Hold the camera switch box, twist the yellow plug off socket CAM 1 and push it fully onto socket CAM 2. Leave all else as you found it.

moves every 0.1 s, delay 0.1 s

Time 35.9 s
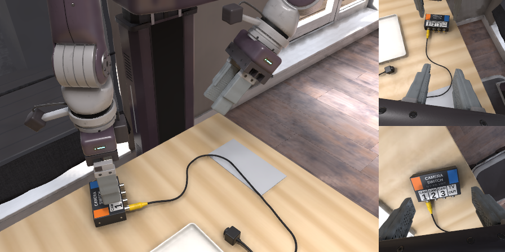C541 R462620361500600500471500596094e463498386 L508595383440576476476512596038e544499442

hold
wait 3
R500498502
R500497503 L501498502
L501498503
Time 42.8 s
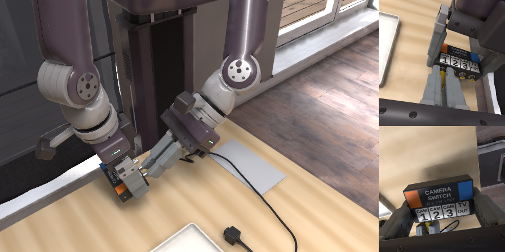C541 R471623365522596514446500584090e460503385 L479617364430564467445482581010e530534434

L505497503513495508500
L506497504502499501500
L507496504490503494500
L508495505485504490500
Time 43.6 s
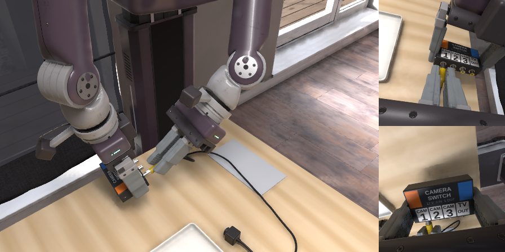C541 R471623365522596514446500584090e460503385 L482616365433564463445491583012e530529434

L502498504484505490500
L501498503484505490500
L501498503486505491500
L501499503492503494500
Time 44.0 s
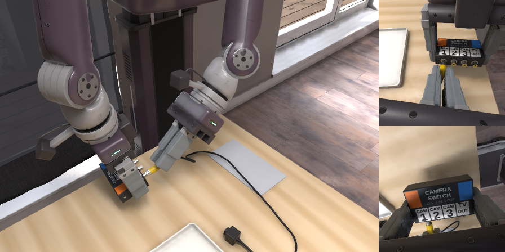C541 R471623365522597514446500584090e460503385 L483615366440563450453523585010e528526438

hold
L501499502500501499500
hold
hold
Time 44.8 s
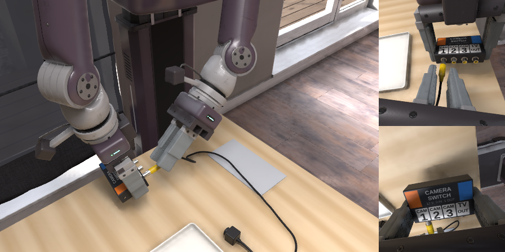C541 R471623365522597514446500584090e460503385 L483615366441563449456528585021e528525439

L499500502501500501500
L498500500504499503500
L496500498508497506500
L495501498511496508500
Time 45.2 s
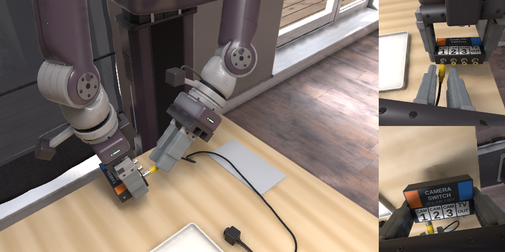C541 R471623365522597514446500584090e460503385 L483616366440563451454523586021e528526438

L495502498512496508500
L496502498511497506500
L497500499508498505500
L498499500
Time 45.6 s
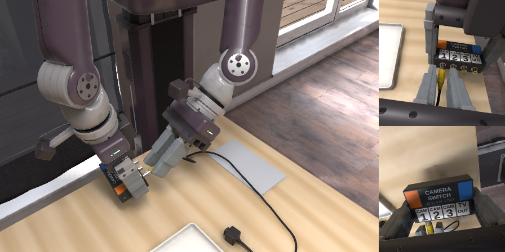C541 R471623365522597514446500584090e460503385 L480617364435564460448501585021e528530435

L499499501501499501500
hold
hold
L501499502499500500479
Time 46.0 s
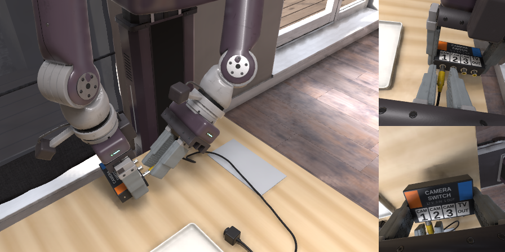C541 R471623365522597514446500584090e460503385 L480617364435564460447500585021e528530435

hold
hold
hold
hold
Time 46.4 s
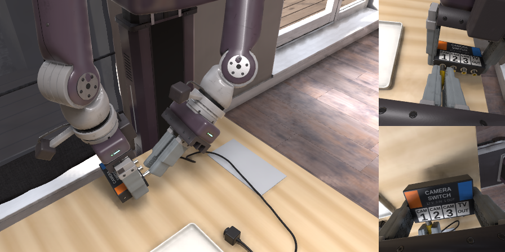C541 R471623365522597514446500584090e460503385 L480617364435564459447500585010e528530435

hold
L501498502507498504500
L502498502513496508500
L503498502515495510500
L503497502513495508500
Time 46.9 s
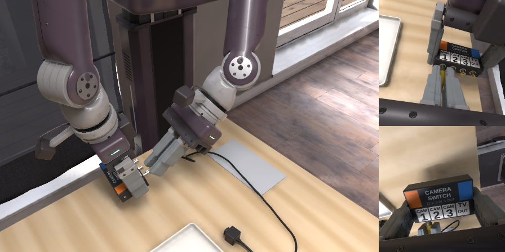C541 R471623365522596514446500584090e460503385 L480617365432564464446488583010e530531434

L504497503502499501500
L503497503490503494500
L502497504485505491500
L503498505485505491500
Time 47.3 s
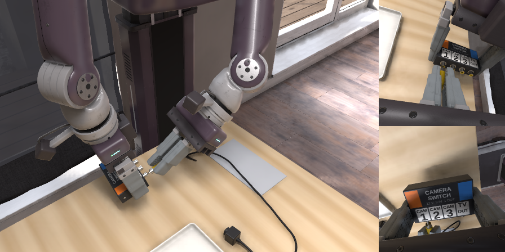C541 R471623365522597514446500584090e460503385 L481616365431564466445484582010e531531434

L503498504485505491500
L503498503484505490500
L502498503484505490500
L502498503486505491500
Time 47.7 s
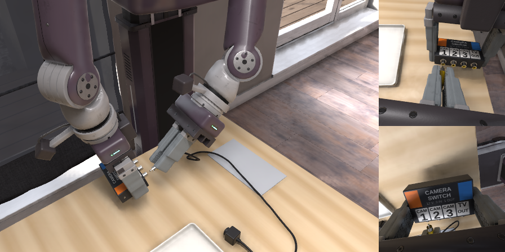C541 R471623365522597514446500584090e460503385 L483616366437563455451512586010e529527436

L501498503492503494500
hold
hold
hold
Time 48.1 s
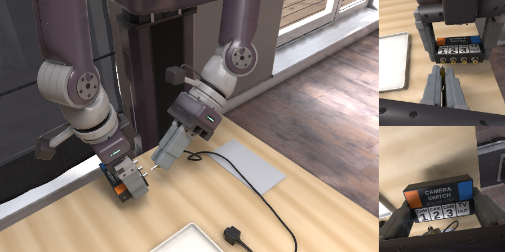C541 R471623365522597514446500584090e460503385 L483615367441563449456528586010e528525438

L496500506495501498500
L493501510491502496500
L492500509491502495500e492500506
L492500507493502496500e492501504
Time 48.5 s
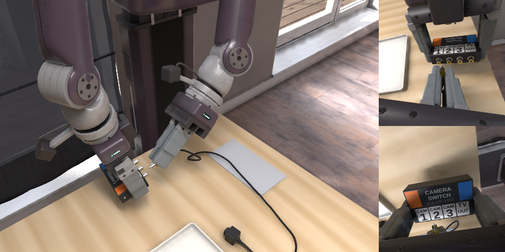C541 R471623365522597514446500584090e460503385 L482616368442561446458535584010e526526440

Le495502502
hold
hold
hold
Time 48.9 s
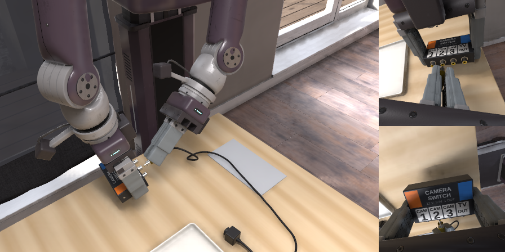C541 R471623365522597514446500584090e460503384 L479616370443560443461541582010e524526441

L498499501
L496500500500500499500
L495500498
L494501497501500500500
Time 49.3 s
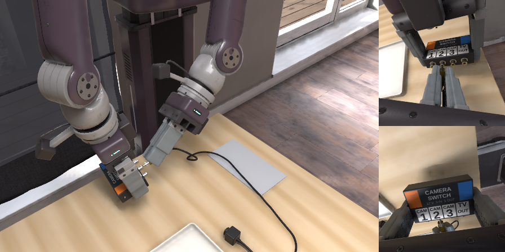C541 R471623365522597514446500584090e460503384 L478617369444560443461541583010e523526441

L493501497506498504500
L492502496512496508500
L492502496514495510500
L492502497514495511500
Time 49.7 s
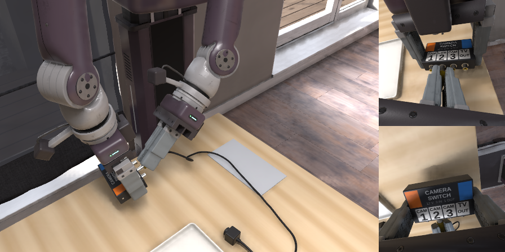C541 R470623364521597513447500585090e460503384 L476617368442563448457530585010e523527439

L492502497515495510500
L493502497515495510500
L494501498515495511500
L495501499514495510500
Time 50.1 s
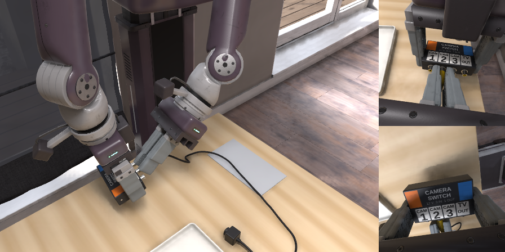C541 R470623364521597512447500585090e460503384 L475618366436565459448503585010e525529435

L497499501508497506500
L500498503
L503497504
L505497505
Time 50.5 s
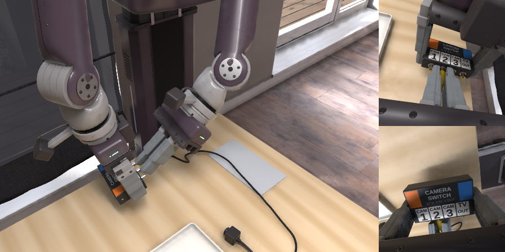C541 R470623364521597513447500585090e460503384 L476618367432564465445487582010e527531434

hold
hold
hold
L502498502499500500519
hold
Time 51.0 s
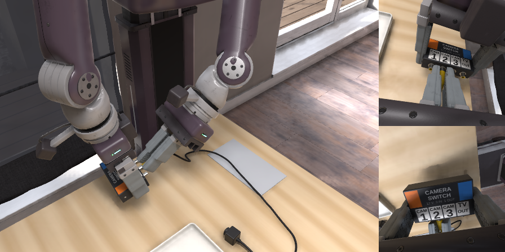C541 R471623365522597514446500584090e461503384 L476617368432564465445487582010e527530434

hold
hold
hold
hold
L504493504
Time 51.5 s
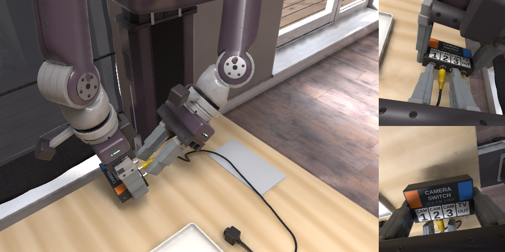C541 R471623365522597514446500584090e460503384 L477617368432564464445487583029e527529434

L509487506
R498499500499502502500 L514480508
R496500498498504504500 L517474510
R494500496497506505500 L517468511501500500500
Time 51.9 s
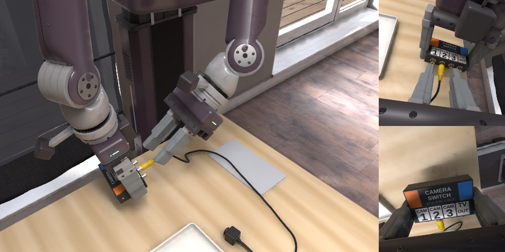C541 R470623365520597513448499586090e460503384 L481611370432563464445488582029e529523435

R492500494496507507500 L516465511
R490501493496508509500 L514466509
R490502493496509509500 L512471508
R490504494496509508500 L510479507
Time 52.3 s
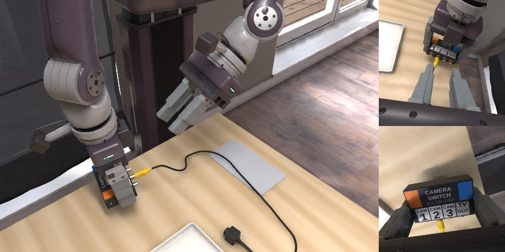C541 R466625361509599505460499592090e462503384 L489595374432564464444487582029e535505439

R491506494496508508500 L506486505
R494510496497506506500 L503492503
R496515498498504504500
R498515499
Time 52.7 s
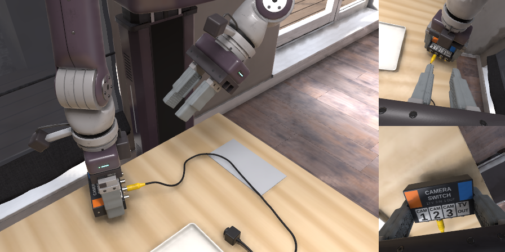C541 R463629359501600501469500595090e463505383 L491592375432564464445487582029e536502440

R499513501499501501500
R500509502
R500505502
R500502501 L500499502
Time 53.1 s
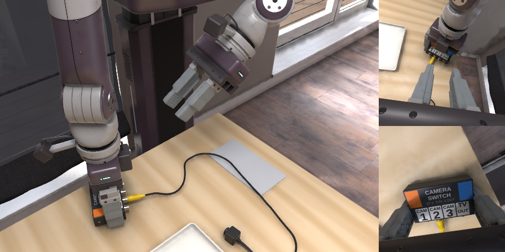C541 R462635358500600500470500596090e463511381 L491592375432564464445487582029e536502440

hold
hold
R500499501500499500510
hold
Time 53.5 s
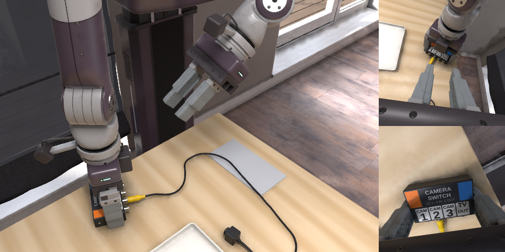C541 R462635358500600500470500595090e463511381 L491592375432564464445487582029e536502440

hold
hold
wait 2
R501492501
R501483501
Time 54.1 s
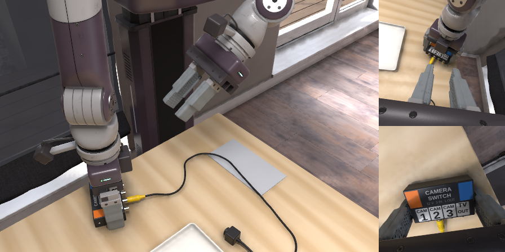C541 R462634358500600500470500595094e464510381 L491592375432564464445487582029e536502440

R500473502
R500465502
R500462501
R500462501
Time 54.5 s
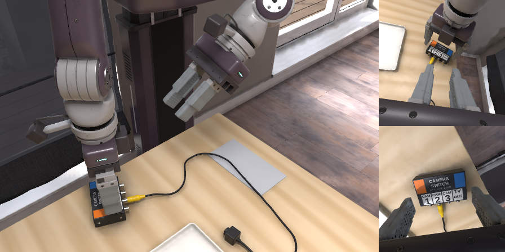C541 R462620358500600499470500595094e464498386 L491592375432564464445487582029e536502440

R500469501
R500477501
R500487501
hold
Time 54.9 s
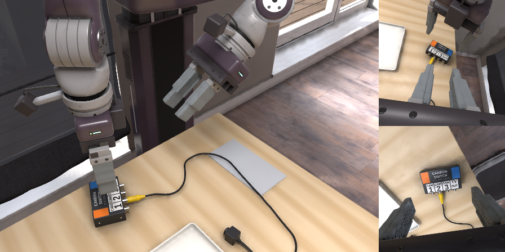C541 R462610358500600500470500595094e464491390 L491592375432564464445487582029e536502440

hold
hold
hold
hold
